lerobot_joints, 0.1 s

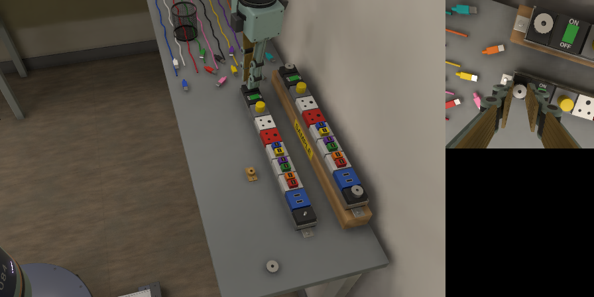R joints -23 44 88 0 47 -166, 825 335 74, 0 0 -100, 16 -99 0, 23. Torso joints 28. Base. Camera 532 -459 817, 16 60 -78, 97 -25 1
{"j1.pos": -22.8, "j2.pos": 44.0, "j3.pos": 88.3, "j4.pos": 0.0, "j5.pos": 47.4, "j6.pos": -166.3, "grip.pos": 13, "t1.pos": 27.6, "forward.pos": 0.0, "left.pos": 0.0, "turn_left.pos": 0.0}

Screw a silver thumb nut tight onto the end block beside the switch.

{"j1.pos": -22.8, "j2.pos": 44.3, "j3.pos": 88.5, "j4.pos": 0.0, "j5.pos": 46.9, "j6.pos": -166.2, "grip.pos": 8, "t1.pos": 27.6, "forward.pos": -0.1, "left.pos": 0.0, "turn_left.pos": 0.0}
